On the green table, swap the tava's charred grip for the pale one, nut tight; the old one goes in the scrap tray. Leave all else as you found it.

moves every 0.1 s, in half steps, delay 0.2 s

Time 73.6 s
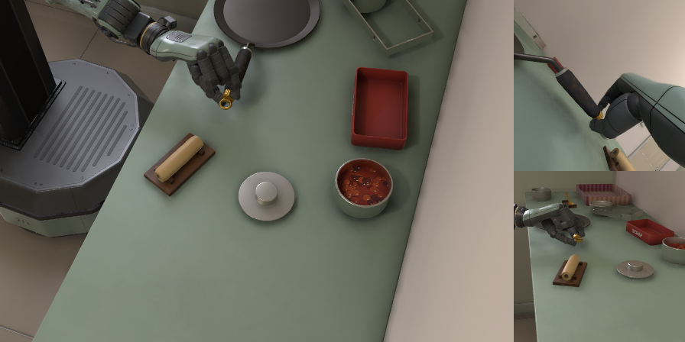C558 R486769457551564443568429482009t520536648i521574649m508554576r487552568e370763549

R499498496
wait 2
Rt500515496i502487497
R500498497t500507498i501494498
Rt501500500i500500499
Rt500499500i500501500
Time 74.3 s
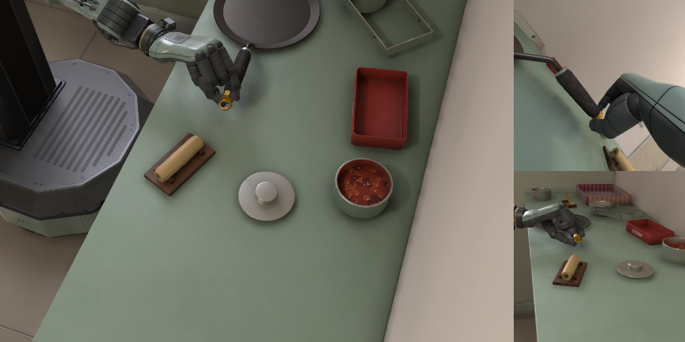C558 R485769457552563442567428482009t521536648i521574650m508554576r487552568e370763549

hold
R503500500503500508500i500501500
R504498501504500518500t499500500i499501500
R507496501507500530500t499496500i499504500
R508496500511500540500
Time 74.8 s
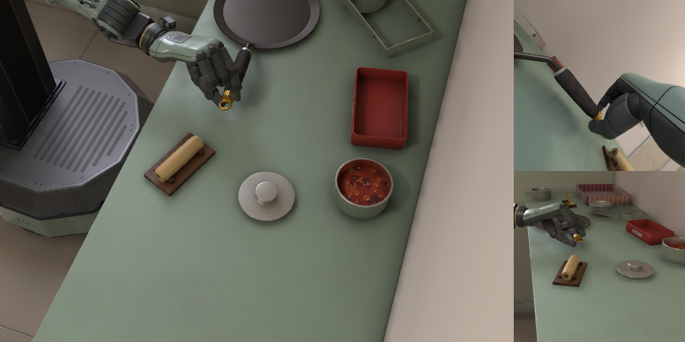C558 R486769456549566443570431482013t521533649i521576649m508554576r487552568e370763548

R507496499511500545500
R507496499511500545500i500502500m500500502r500498504
R507496499513500547500i500502500m500500507r500497507
R507496499513500550500t499500500r500497508
R510498499514500551500i499502500m500500504r500499507
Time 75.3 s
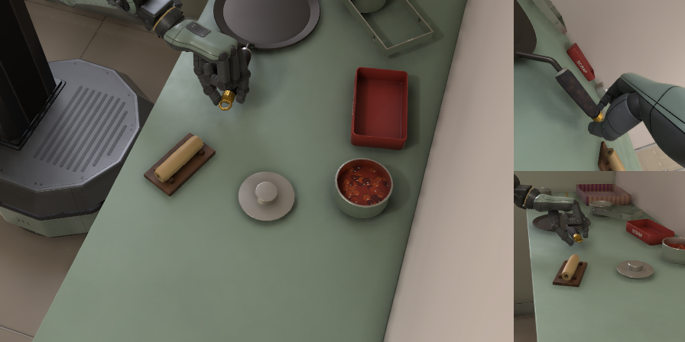C558 R486768457524583449589460477018t520530649i520580650m508554577r487551569e381761539

R510500499514502554500m500498505
R513500499515500558500m500498505
R513500499515500561500m500499504r500500501
R510500499515500558500m500500503r500500501
R510502499514500554500m500501502
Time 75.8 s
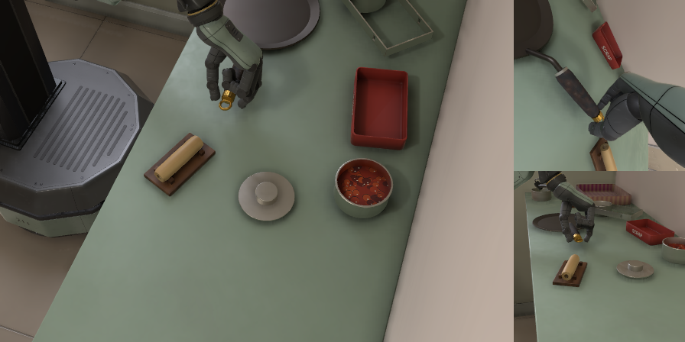C558 R487769456480590461596510475019t520529649i520583650m508551586r487548579e405752525

R508502500513500547500m500501502
R508502500511500542500
R507504499510500538500
R506504500508500534500
R503504500507500527500
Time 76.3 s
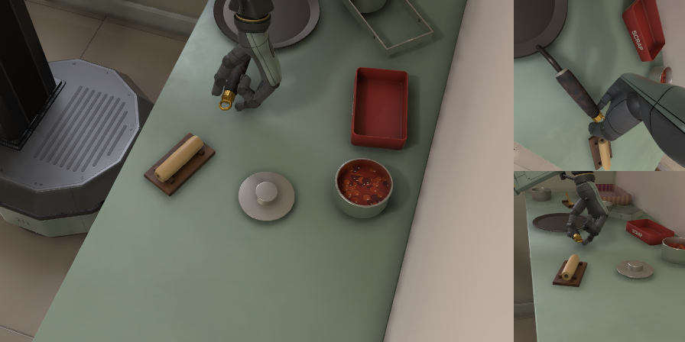C558 R488769456436572473577561480019t520529649i520584650m508552589r487548580e428735515

R504504499506500523500
R504504499506500523500
R503504500507500524500
R503504500506500520500
R503502500504500516500
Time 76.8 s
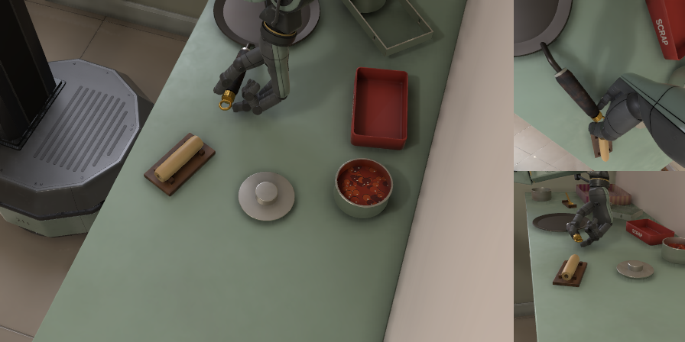C558 R488769456420556477560578484019t520529649i520584650m508552589r487548580e441719511

R500502500503498511500
R500500500
R501500501501500501500
hold
hold
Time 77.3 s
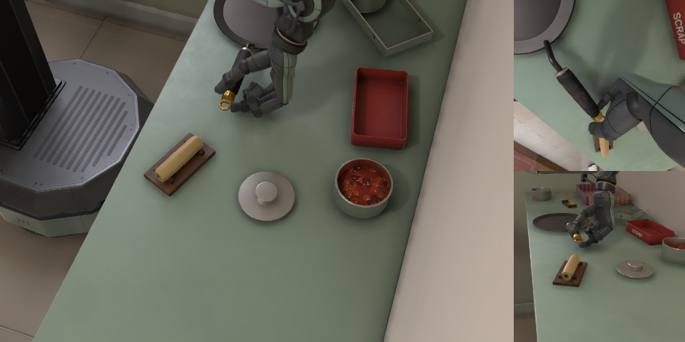C558 R488769456413545479548587487019t520529649i520584650m508552589r487548580e448706508

hold
hold
R499500499t500503500i500498500
R497502500t500505500i501496500
Rt500505500
Rt499505500i500496500
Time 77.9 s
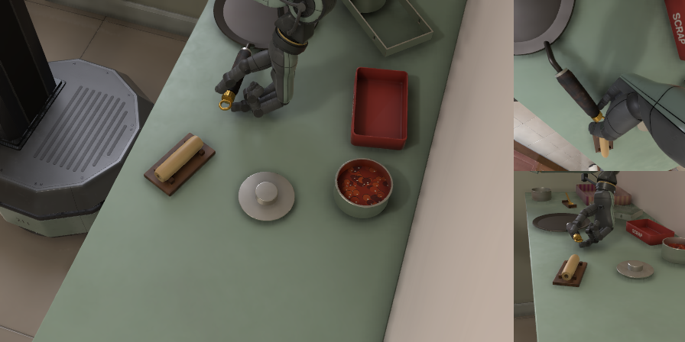C558 R488769456413545479548587487019t520530649i520583650m508552589r487548580e449705507

R500498500t500504500i500496500
R500498500499500499500t500499500i500496500
R500498500497500492500i500496500
R500498500497500486500i500499500
R497498500496500482500t500507499i500496499m500500499r500500499
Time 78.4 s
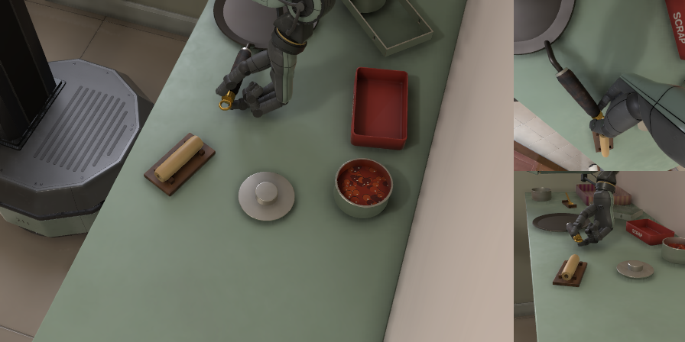C558 R488769457413545479549586487010t520535649i521577650m508552589r487548580e448707508

R496496501493500479500t501513497i501491497m500500496r500500496
R494496500494500477500t501515496i502489496
R496498501494502477500t501515496i502487496m500500496r500500496
R497498500493502476500t501516496i502486496m500500496r500500497
R496496501493500470500m500500496r500500497
